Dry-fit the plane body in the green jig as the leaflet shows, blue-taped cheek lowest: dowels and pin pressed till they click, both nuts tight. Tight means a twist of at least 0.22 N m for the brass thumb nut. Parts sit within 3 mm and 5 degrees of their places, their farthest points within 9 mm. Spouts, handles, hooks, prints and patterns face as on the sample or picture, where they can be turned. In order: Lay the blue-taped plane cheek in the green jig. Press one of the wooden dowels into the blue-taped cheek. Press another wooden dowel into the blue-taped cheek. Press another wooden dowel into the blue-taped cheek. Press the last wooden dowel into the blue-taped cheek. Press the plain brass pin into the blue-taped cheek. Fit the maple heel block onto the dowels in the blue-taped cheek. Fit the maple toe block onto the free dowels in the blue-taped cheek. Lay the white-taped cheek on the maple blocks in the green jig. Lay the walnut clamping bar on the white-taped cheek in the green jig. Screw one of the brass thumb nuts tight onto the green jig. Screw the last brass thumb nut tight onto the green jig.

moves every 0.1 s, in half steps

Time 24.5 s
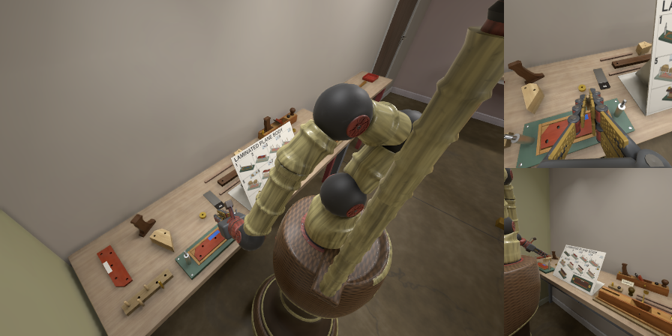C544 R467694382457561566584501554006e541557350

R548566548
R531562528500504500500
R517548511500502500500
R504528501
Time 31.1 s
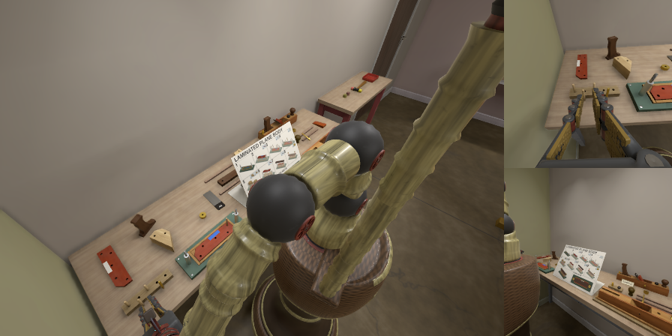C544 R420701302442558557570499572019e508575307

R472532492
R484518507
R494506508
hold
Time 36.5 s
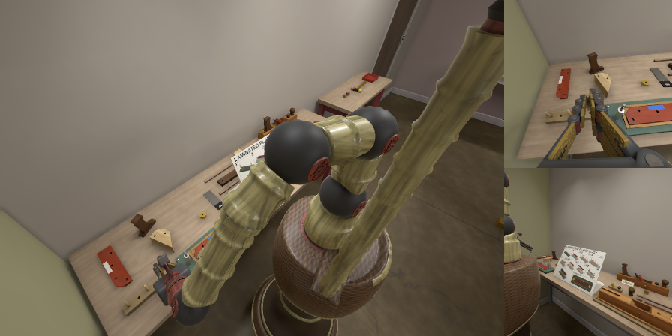C544 R427686333445559559573501568006e516562325

R585462582501514499500
R588476585501512499500
R589488586500512500500
R589506586500514500500
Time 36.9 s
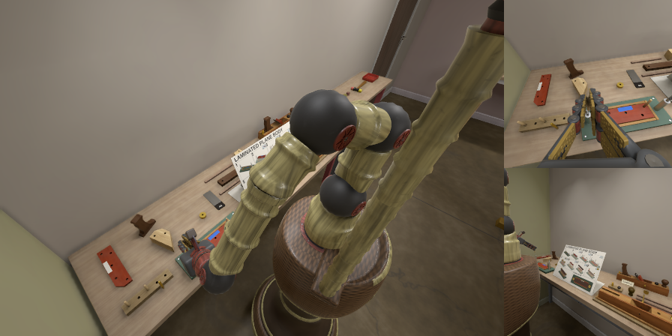C544 R444682350449560562578501562006e527553335

R586520583503514500500
R585536582503512500500
R582544579503510500500
R581552578500510500500
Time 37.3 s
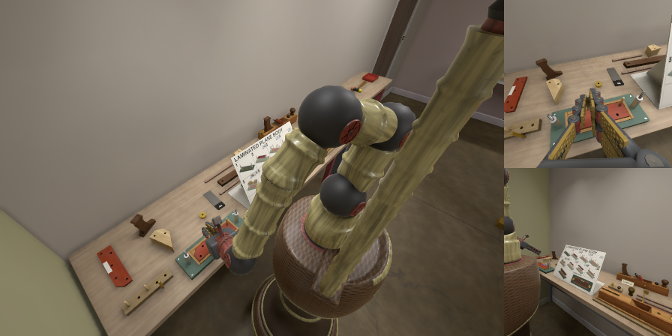C544 R461690366454559567583500556006e531554340

R578556575500510500500
R571558568500508500500
R561558555
R542554537500502500500
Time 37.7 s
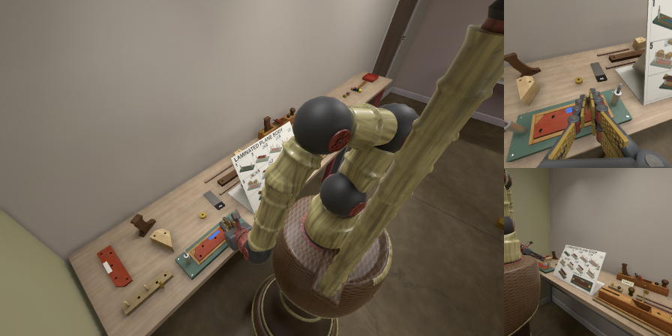C544 R473701378457559569585501552006e530560343

R523546520500502500500
R508528506
R503514500
hold
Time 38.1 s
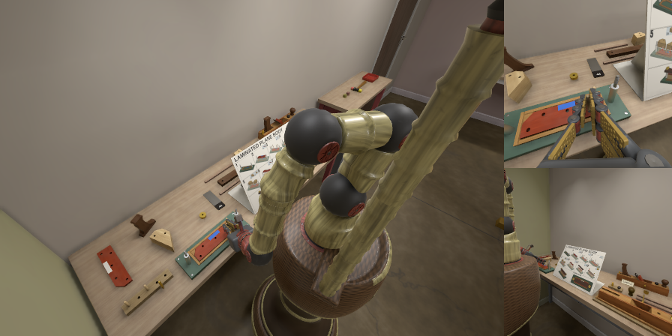C544 R475708380458559569586500552006e527566342

R504498501
hold
hold
hold
hold
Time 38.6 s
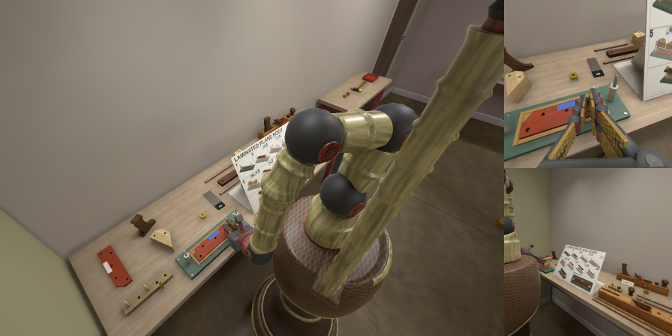C544 R476708381458559569586500552006e527566342

hold
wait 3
R503500503501500499500
R503504503e483504494
R503508503500498497500
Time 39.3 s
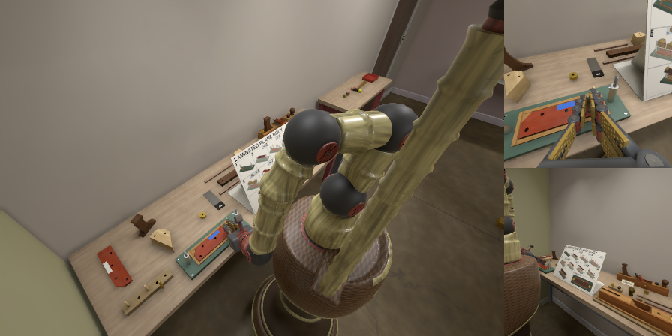C544 R476709381458559569586500552006e525566342

R501508501
R501508501
R504508501
R504512501
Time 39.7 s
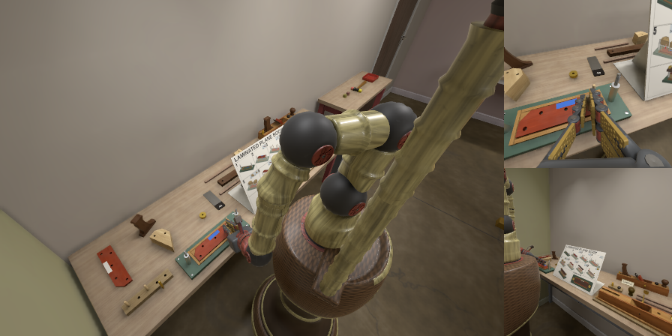C544 R475710381458559569585499552006e524567341

R504514501
R504514501
R506516503
R504518504
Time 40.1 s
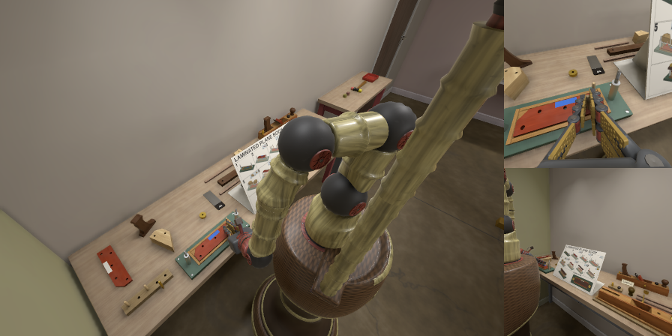C544 R475712381458558569585499552006e523569341

R506516503
R506518503
hold
hold
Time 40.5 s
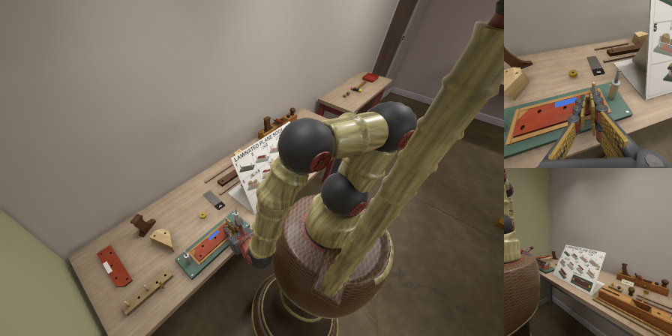C544 R476712381457557570585499552006e522570340

R504510504
R503504503496500499513
hold
hold
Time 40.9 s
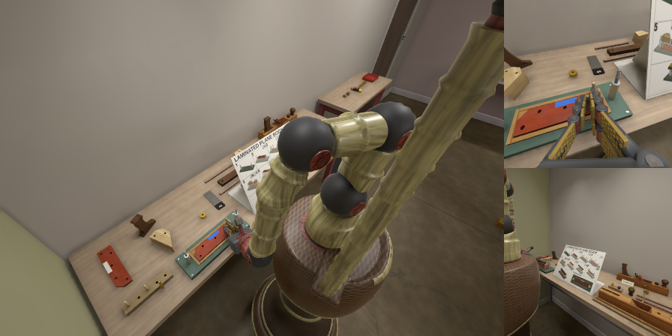C544 R476712381458558570585499552006e523569340

Re459492487
R503498503
hold
hold
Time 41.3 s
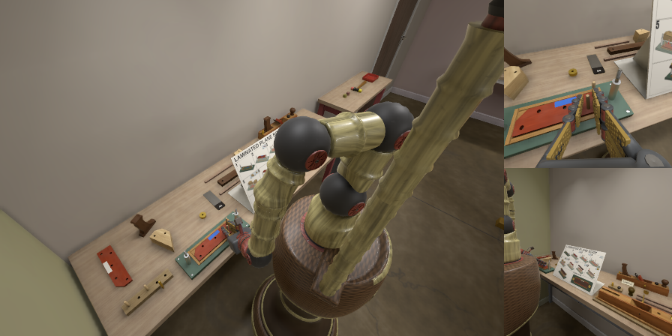C544 R475713381458559569585499552019e522569340

hold
hold
hold
R501490501
R503480500e513490507
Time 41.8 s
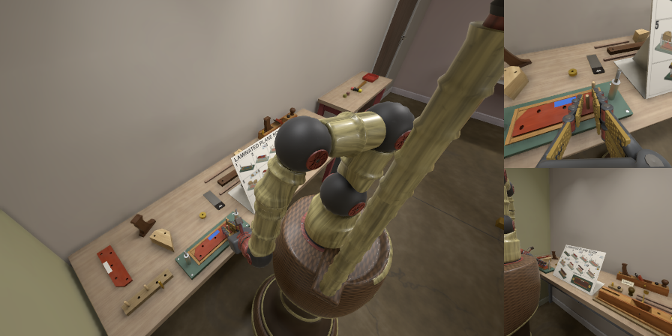C544 R476712381458559569585499552019e522569340

R503464500
R503450500
R497430494
R490420484
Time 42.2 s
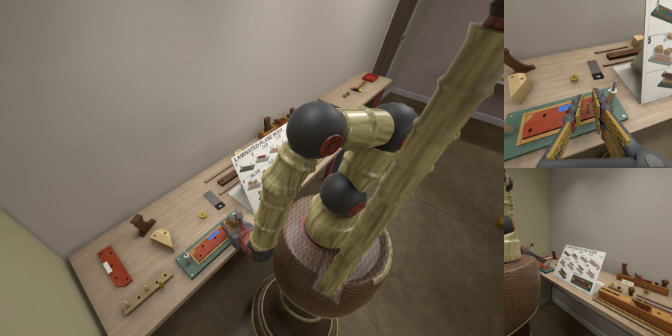C544 R475703380458559569585500553020e528561343

R472422460500498500500
R455434441500496500500
R440450424500492500500
R435462415500490500500
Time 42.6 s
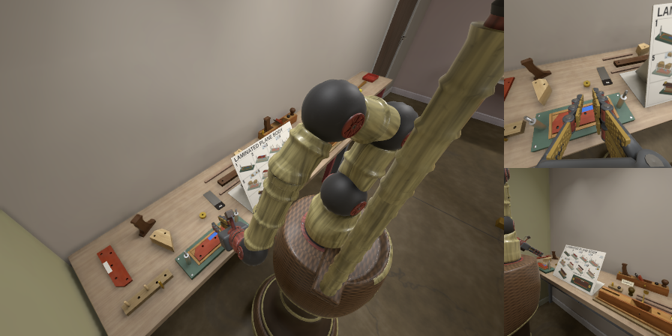C544 R467690369456559567583500555020e532551341

R436472414500490500500
R435478412500490500500
R435488412500488500500
R433496414499488501500
